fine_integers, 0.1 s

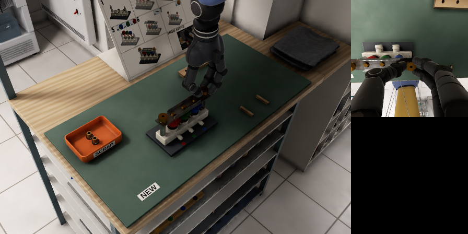R 718 -91 128, -2 -6 -100, -16 -99 6, 11, tips 0 -17 176, 15 16 178, -15 18 178. Base. Camera 297 534 785, 44 -54 -72, -75 -66 4
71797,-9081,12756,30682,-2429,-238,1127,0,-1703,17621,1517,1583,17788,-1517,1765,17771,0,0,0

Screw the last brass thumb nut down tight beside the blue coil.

71983,-9278,12811,29279,-9388,-471,21,0,25,16879,1517,225,17186,-1517,199,17158,3,-2,2
